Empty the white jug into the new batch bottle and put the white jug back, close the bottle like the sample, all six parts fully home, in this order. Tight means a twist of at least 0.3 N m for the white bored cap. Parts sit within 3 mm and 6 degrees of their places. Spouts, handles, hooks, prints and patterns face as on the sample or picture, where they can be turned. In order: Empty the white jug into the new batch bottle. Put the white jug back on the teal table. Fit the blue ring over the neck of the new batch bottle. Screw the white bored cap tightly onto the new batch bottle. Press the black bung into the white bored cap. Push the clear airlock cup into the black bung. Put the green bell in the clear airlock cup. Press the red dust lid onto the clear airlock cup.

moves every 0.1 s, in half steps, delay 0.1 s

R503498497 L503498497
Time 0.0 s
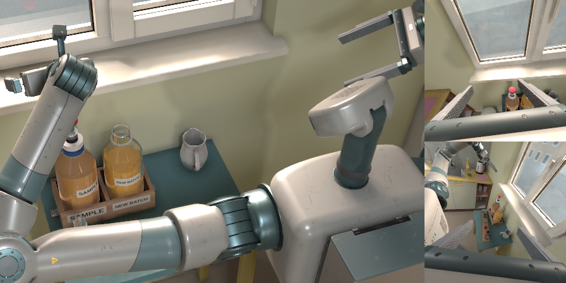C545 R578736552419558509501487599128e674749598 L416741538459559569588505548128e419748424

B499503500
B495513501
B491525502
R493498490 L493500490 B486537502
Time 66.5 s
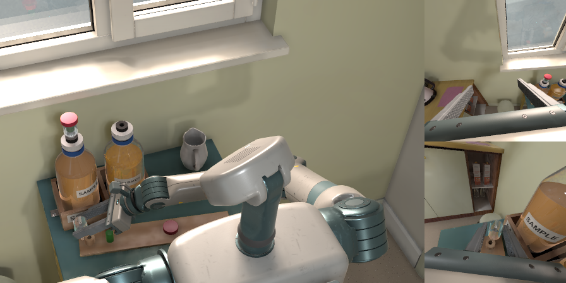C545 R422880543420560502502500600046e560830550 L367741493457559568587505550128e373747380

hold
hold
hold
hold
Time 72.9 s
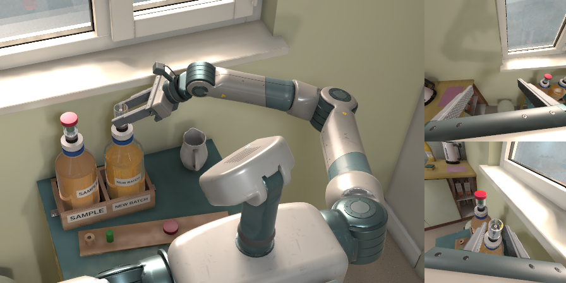C545 R448814585421560512515500599050e585790570 L367741493457559568587505550128e373747380

R504492499
R510482499
R521468496
R548466486
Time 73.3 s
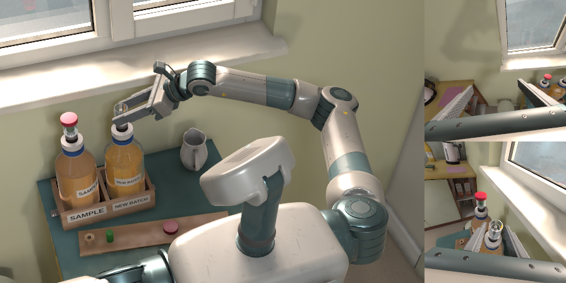C545 R449813585421560512515500599050e585789570 L367741493457559568587505550128e373747380

R571476475500498500496
R580518458500496500500e575510491
R570560443500496500497
R549596430500496500500
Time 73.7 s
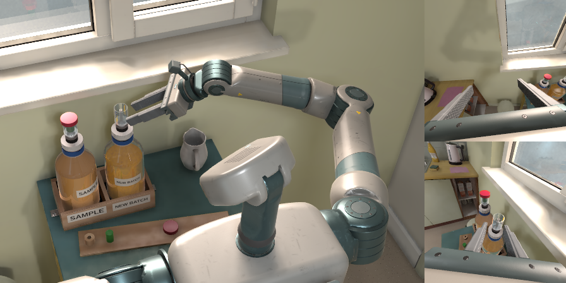C545 R459811581421560512514500599044e594787569 L367741493457559568587505550128e373748380

R526610424500496500496
R505616419499496499500
R492616418499496499497
R480614416499496499500e476584476
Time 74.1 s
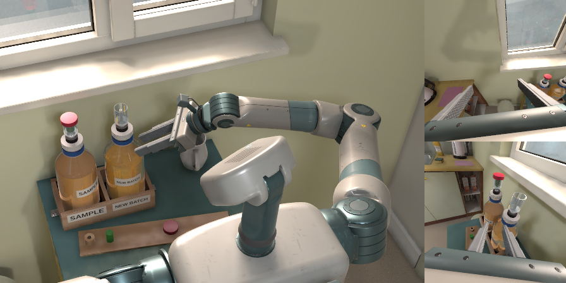C545 R463829569421561510512500599037e600798566 L367741493457559568587505550128e373748380

R472612418500496500500e466582474
R464610420500496500500
R458610423500496500500
R453610426500496500500
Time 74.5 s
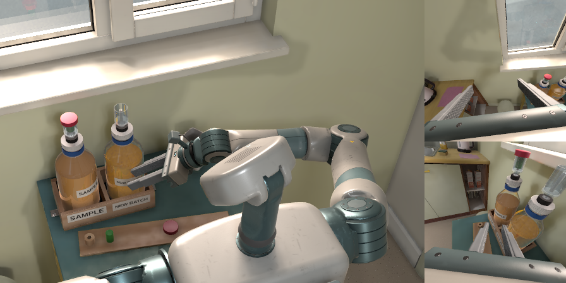C545 R458848556421561508510500599037e596812562 L367741493457559568587505550128e373748380

R450608432500496500500
R451600444e447570463
R457590459500498500500e452556466
R468572473501498499500
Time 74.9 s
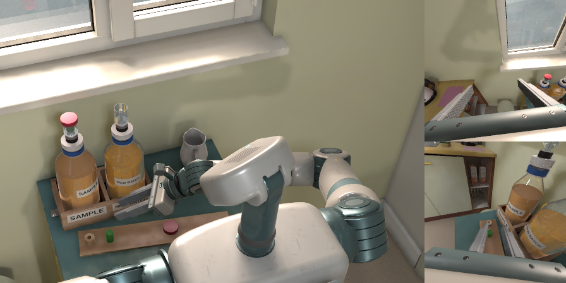C545 R449866545421561506508500600037e587827555 L367741493457559568587505550128e373747380

R479554484
R489530491
hold
hold
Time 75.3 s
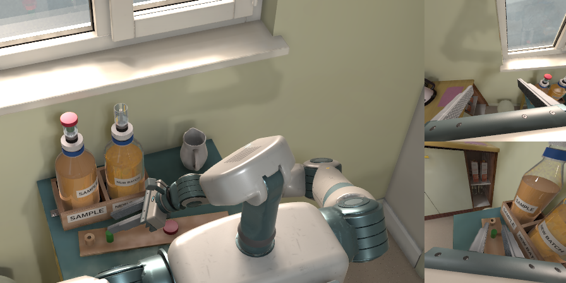C545 R445874543422562506507500600037e583833551 L367741493457559568587505550128e373747380

hold
hold
R494512500499500501500
R489524503
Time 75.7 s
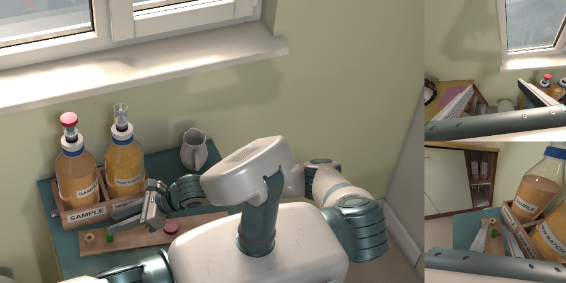C545 R445875543422562506507500600037e582833551 L367741493457559568587505550128e373747380

R484536501
R484540501
R486538500
R489532500
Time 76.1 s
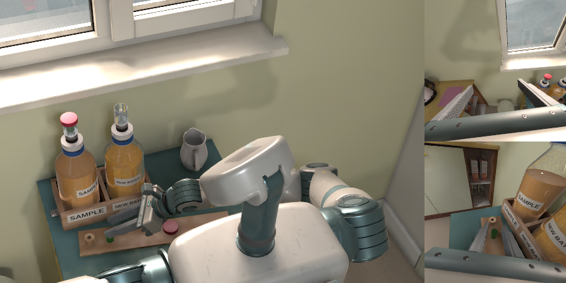C545 R442881543421561505507500600037e580835549 L367741493457559568587505550128e373747380

R493520499
hold
hold
hold
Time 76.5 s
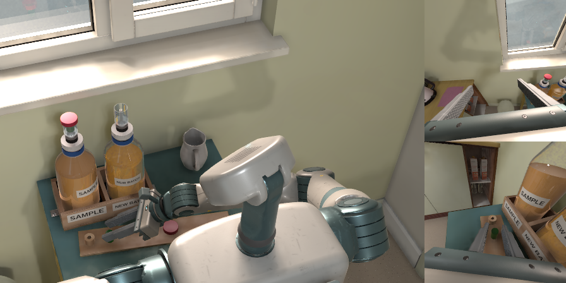C545 R441884543421561505507500600037e579837548 L367741493457559568587505550128e373747380

R503498500500500500480
hold
hold
hold
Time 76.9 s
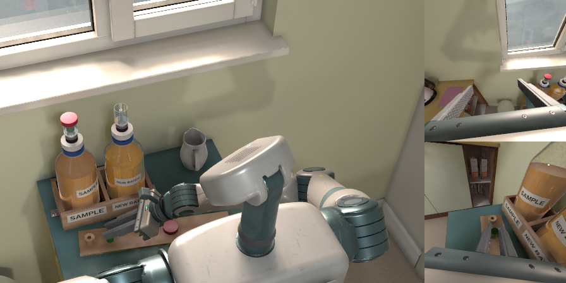C545 R441884543421561505507500600020e579837548 L367741493457559568587505550128e373747380

hold
R501498499500500500495
hold
hold
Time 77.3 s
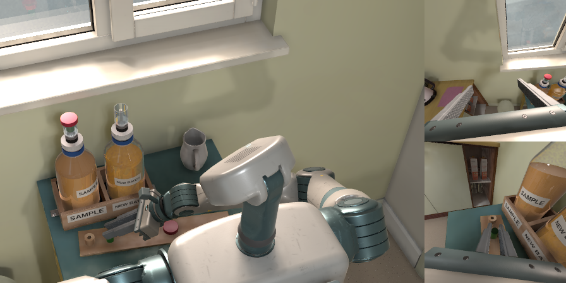C545 R441884543421561505507500600019e579837548 L367741493457559568587505550128e373747380

hold
R503480500
R503456500e498478518
R504420504e498462530
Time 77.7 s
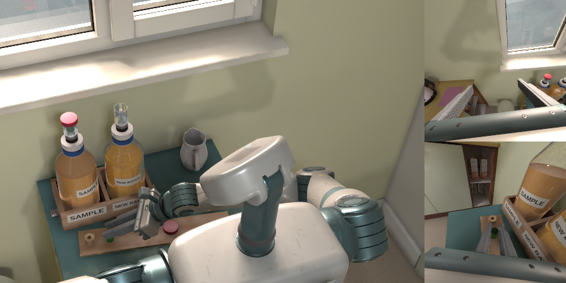C545 R441883543421562505507500600019e578837548 L367741493457559568587505550128e373747380

R506392509500502500500e498448538
R507372513e497438542
R507362518500502500500e495428547
R508360523500502500500e495422547
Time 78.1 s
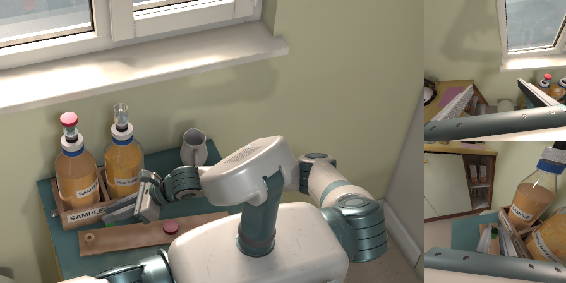C545 R441866545421561506508500600019e579830553 L367741493457559568587505550128e373747380

R510358527500504500500e495416547
R511360531e497412545
R511360537e498410541
R512362541500502500500e501408538
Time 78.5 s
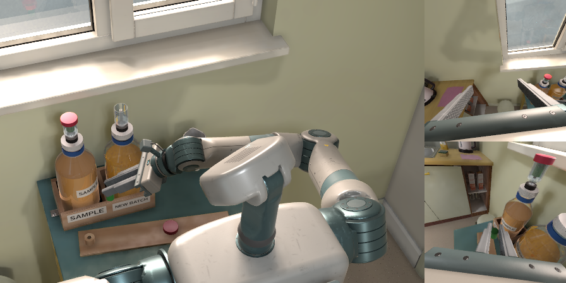C545 R443843550422561508510500599019e578817561 L367741493457559568587505550128e373747380

R511364545e501404535
R512366550500504500500e503406531
R512368555e504408527
R514370562501504501500e508410523
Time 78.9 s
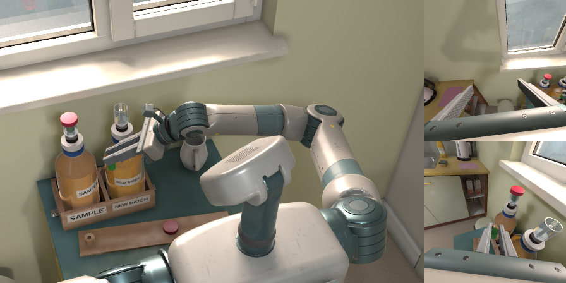C545 R444821558422562509512500599019e578801567 L367741493457559568587505550128e373748380

R515374569
R515382578501504501500
R518394586
R516420591
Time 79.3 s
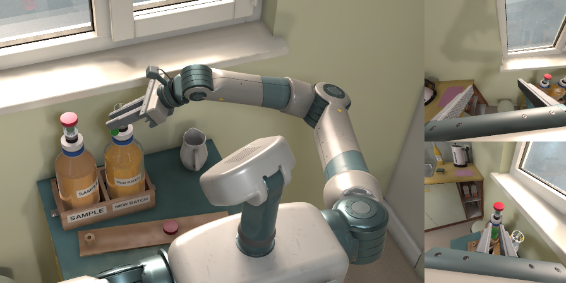C545 R446801569422561511513500599019e580787570 L367741493457559568587505550128e373748380

R515450589500502500500
R511484571
R509506550
R507512527501502501500
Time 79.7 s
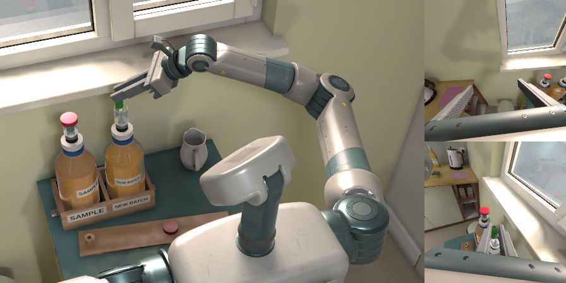C545 R448794583422562511514500599019e581780571 L367741493457559568587505550128e373748380

hold
R503502503
hold
hold
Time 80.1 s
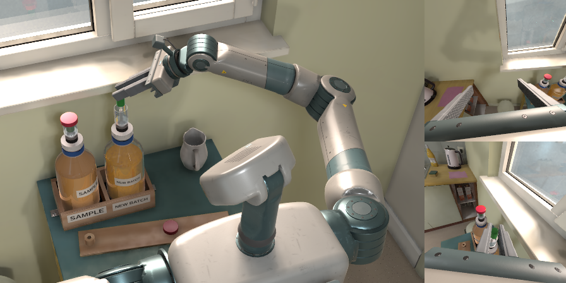C545 R449795586422561512515500599019e582781571 L367741493457559568587505550128e373748380

hold
hold
R503500494
R503506492
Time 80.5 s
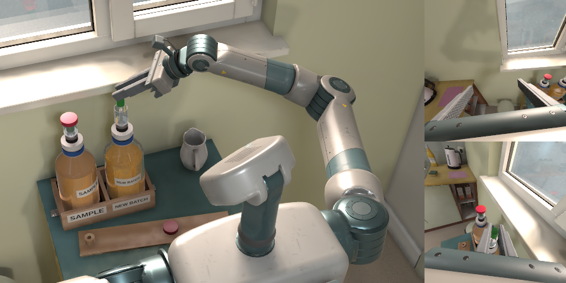C545 R448795586422561512515500599019e582782571 L367741493457559568587505550128e373748380

R503518492
R503530494
R503538497
R504538499
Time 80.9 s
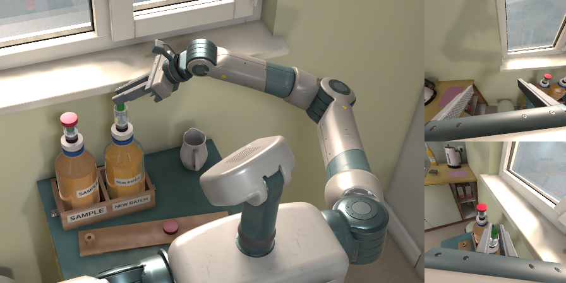C545 R448799585422561512515500599019e582783571 L367741493457559568587505550128e373748380

R504530499
R504518499
R503508497
R501502499500500500513
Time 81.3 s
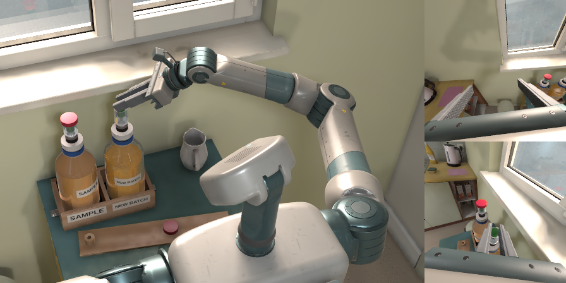C545 R449804585422561512515500599019e583787570 L367741493457559568587505550128e373748380

hold
hold
hold
hold
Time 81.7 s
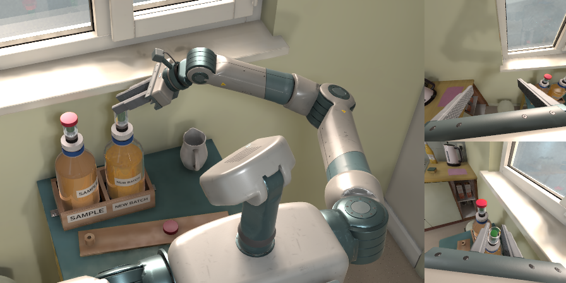C545 R448804585422561512515500599032e583787570 L367741493457559568587505550128e373748380

hold
R510480496
R521468496
R547472491500502500500
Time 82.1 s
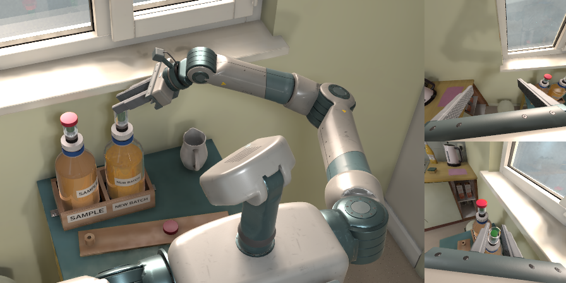C545 R449803585422561512515500599032e583787570 L367741493457559568587505550128e373748380

R572496482499504499506
R588534475499506499500
R589570468499506499504
R582596461e586556477
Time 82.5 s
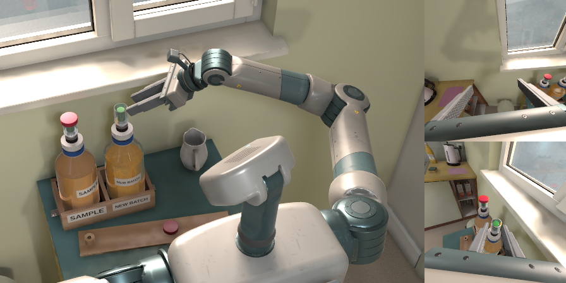C545 R460804582422562514517500598042e591787570 L367741493457559568587505550128e373748380

R574610458499504499505e579560472
R568614455499506499500
R564616454499506499505
R557618452499506499500
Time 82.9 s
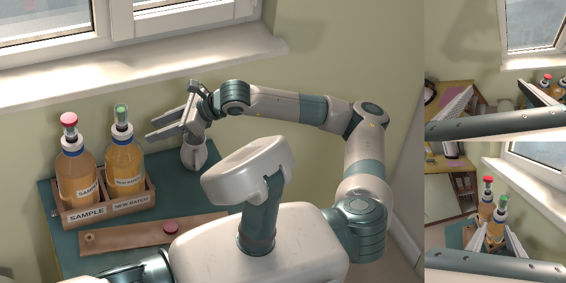C545 R472822575423562516520500598052e605796565 L367741493457559568587505550128e373748380

R553618451500504497504
R549620450500506497500e546574458
R546620447e541574454
R542622448499506499500e539576451
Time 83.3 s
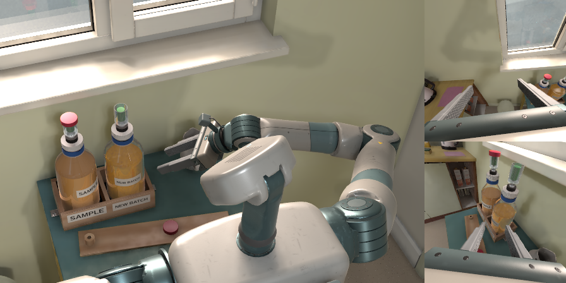C545 R480842568425563518524500597056e614809559 L367741493457559568587505550128e373748380

R537622447499506499500e533578445
R532624447e526578444
R525622448500506500500e519578442
R516612456
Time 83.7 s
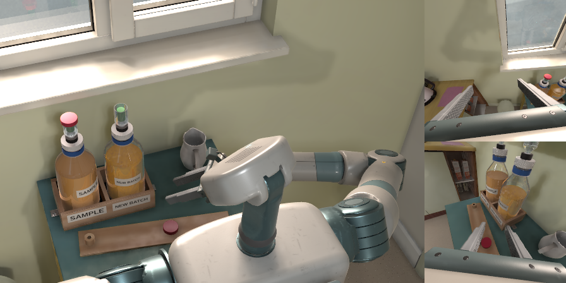C545 R485862559426564520526501596056e620822550 L367741493457559568587505550128e373748380

R509598466500504500500
R503578477501504499500
R499558487
R497532494
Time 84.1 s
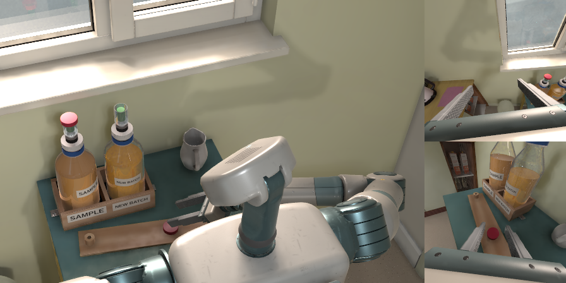C545 R487878554426564522529500596056e621833542 L367741493457559568587505550128e373748380

R499514499
hold
hold
hold
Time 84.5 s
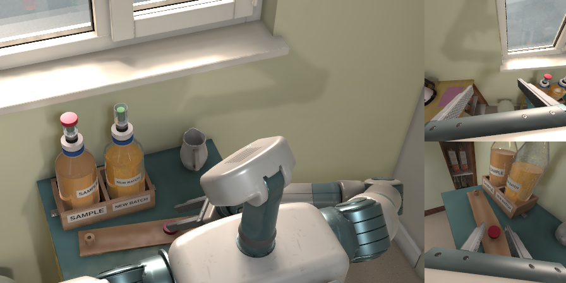C545 R486881554427564523529500596056e621836540 L367741493457559568587505550128e373748380

R497512500
R493524501
R489536503
R489540506e483512497
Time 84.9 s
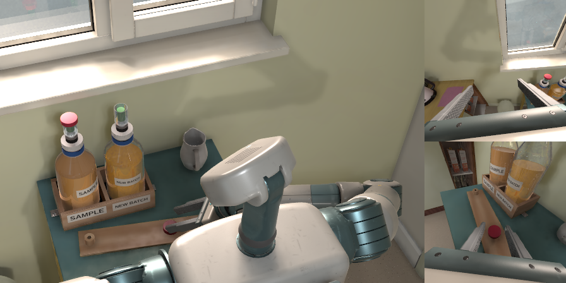C545 R485884554427564523529500596056e620837539 L367741493457559568587505550128e373748380

R487538504e483512497
R491532503
R494520500
hold
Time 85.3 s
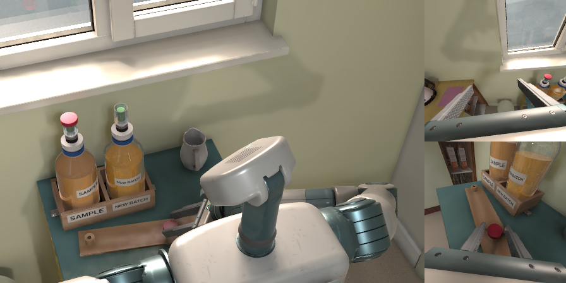C545 R483890555427564523529500596056e617839538 L367741493457559568587505550128e373748380

hold
hold
R503498500500500500476
hold
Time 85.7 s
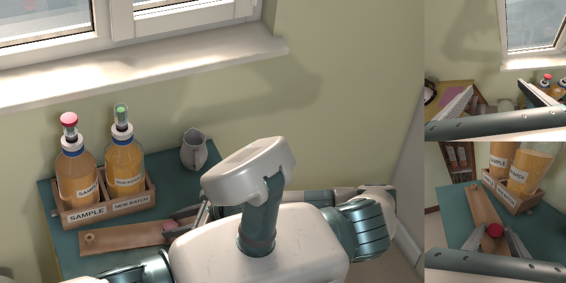C545 R483891555427564523529500596056e617840538 L367741493457559568587505550128e373748380

hold
hold
hold
hold
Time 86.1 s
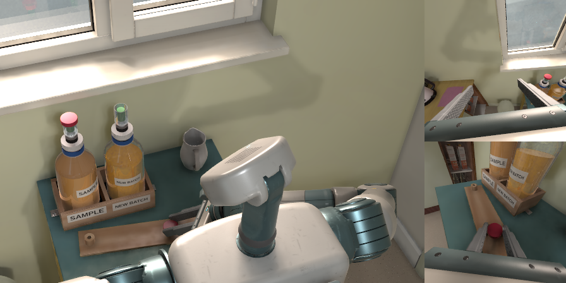C545 R483891555427564523529500596042e617839538 L367741493457559568587505550128e373748380

R500478500
R500454500
R496418501
R490388504e487454544
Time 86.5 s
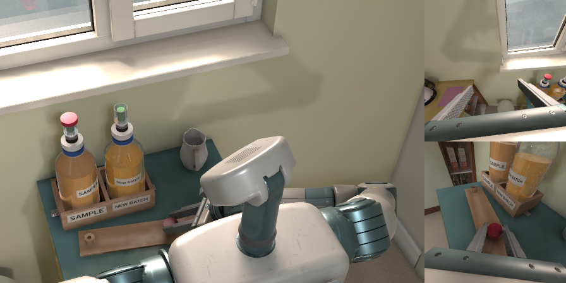C545 R483887555427564523529500596042e617839539 L367741493457559568587505550128e373748380

R484366507e478442555
R479358510e470436561
R476356513e464434560
R473356515e456430560
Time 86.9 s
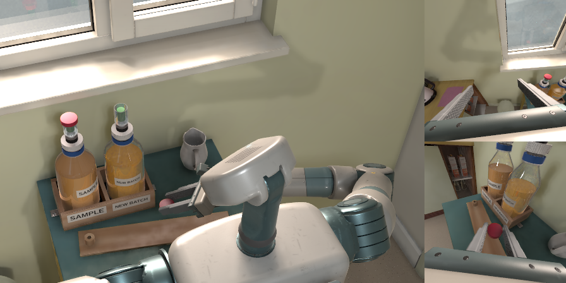C545 R480866556427564523530500596042e614831546 L367741493457559568587505550128e373748380

R470356518e451426559
R467356521e447422557
R466358525e446418556
R464360529
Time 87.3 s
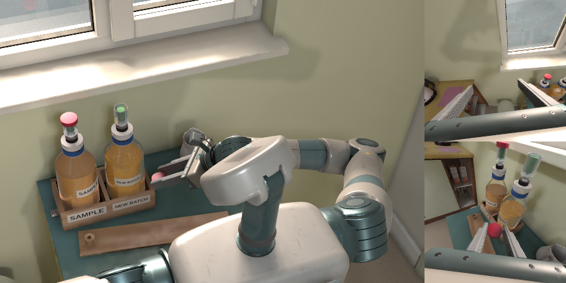C545 R475842560427564523530500596042e607819556 L367741493457559568587505550128e373748380

R461362535
R457362539
R453366546
R449370550e437408533
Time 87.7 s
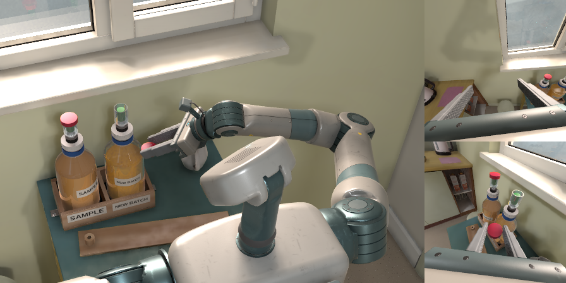C545 R468820566427564522529500596042e597805564 L367741493457559568587505550128e373748380

R443380562
R437396567
R436430572
R439466569
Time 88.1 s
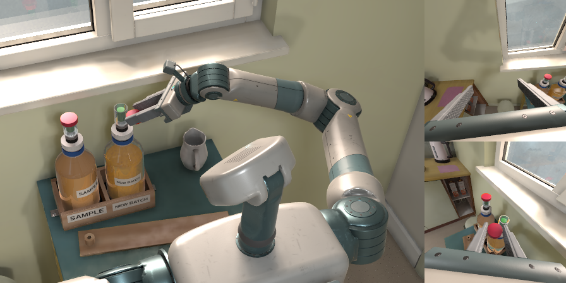C545 R458801576427565522529500596042e587791569 L367741493457559568587505550128e373748380

R450500555
R467518538
R484518518
R496510507
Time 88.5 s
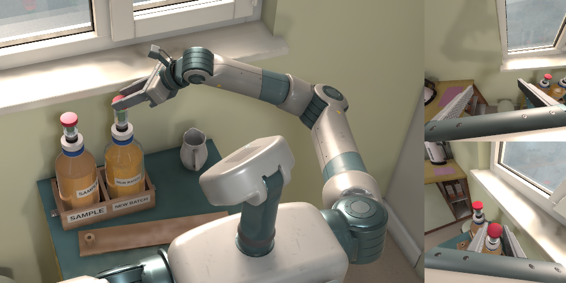C545 R449801585427564522529500596042e578788570 L367741493457559568587505550128e373747380

hold
hold
hold
hold
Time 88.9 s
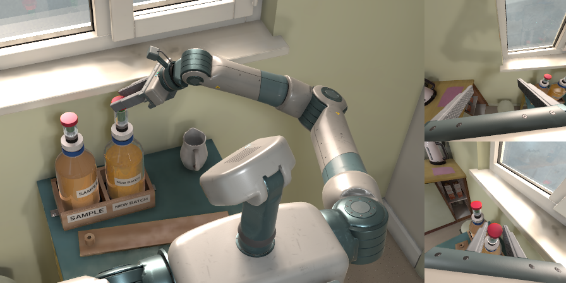C545 R449802586427564523529500596042e578789570 L367741493457559568587505550128e373748380

hold
R504500496
R506504494
R507514496
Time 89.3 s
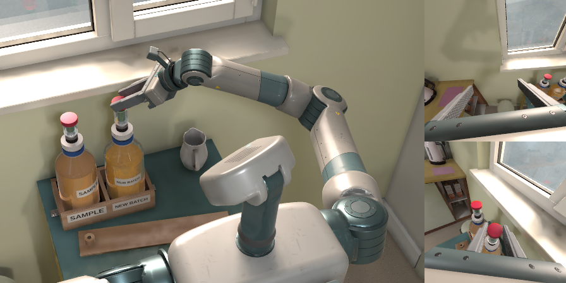C545 R449802585427564523529500596042e578789570 L367741493457559568587505550128e373748380

R506520497
R504526499
R501528499
R501530499
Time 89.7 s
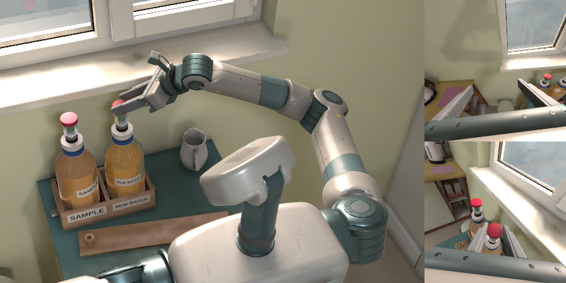C545 R449806585427564523529500596042e579791569 L367741493457559568587505550128e373748380

R503530497
R503532497
hold
hold
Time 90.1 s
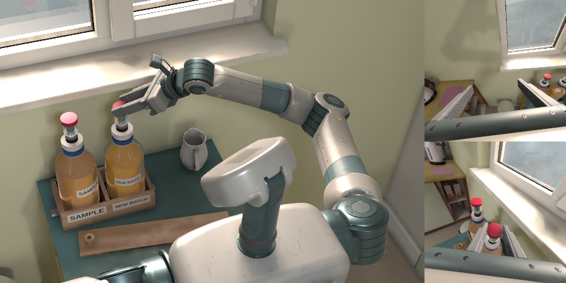C545 R449806585425562524530499596042e579793569 L367741493457559568587505550128e373748380

hold
R501530499496500493500
hold
hold
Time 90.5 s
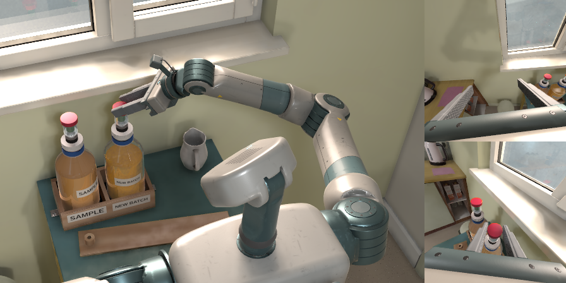C545 R449806585425562523530500596042e580794569 L367741493457559568587505550128e373747380

R503514500
R503502500
R503500500
R503498497499500496516
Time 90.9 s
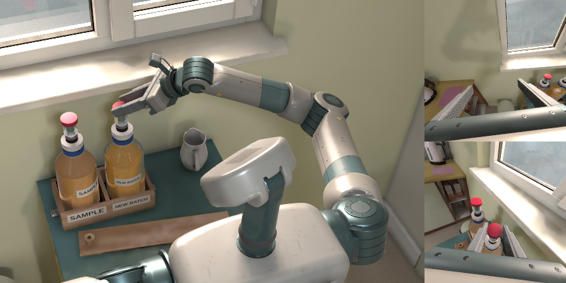C545 R449806585426563523529501596042e579793569 L367741493457559568587505550128e373747380

hold
hold
hold
R504494499
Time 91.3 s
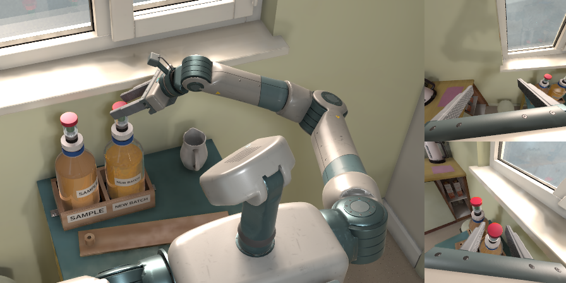C545 R449806585427564522530501596058e578792569 L367741493457559568587505550128e373747380

R509480497
R520462495500500500519
R545440486
R569426479500500500533
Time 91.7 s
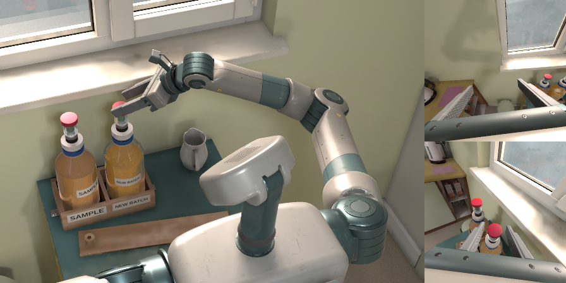C545 R451803585427564522530501596075e579791569 L367741493457559568587505550128e373748380

R584424474
R584432474500500500506
R568448478
R550462485
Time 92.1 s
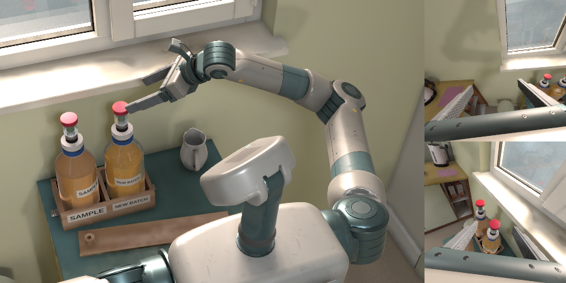C545 R463791581427564523530500595099e588785570 L367741493457559568587505550128e373748380

R530478490
hold
hold
hold
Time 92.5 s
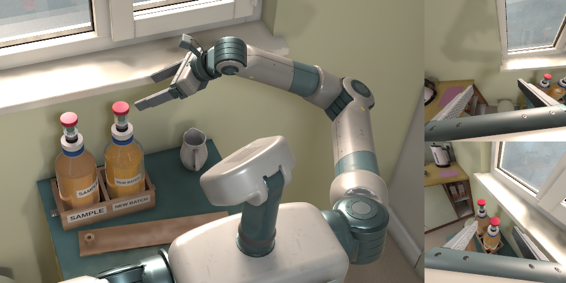C545 R468788579427564522530500596099e593782570 L367741493457559568587505550128e373748380

hold
hold
hold
hold
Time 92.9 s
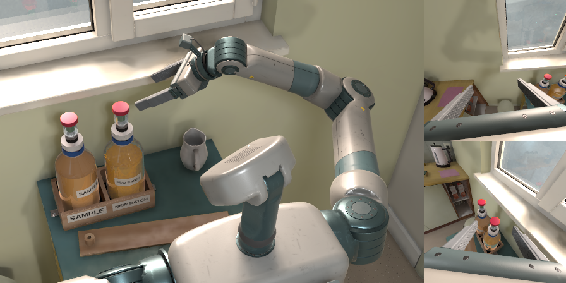C545 R468788579427564522530500596099e593782570 L367741493457559568587505550128e373748380

hold
hold
hold
hold
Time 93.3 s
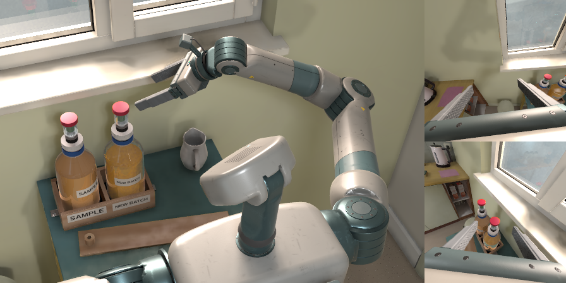C545 R468788579427564522530500596099e593782570 L367741493457559568587505550128e373748380

hold
hold
hold
hold
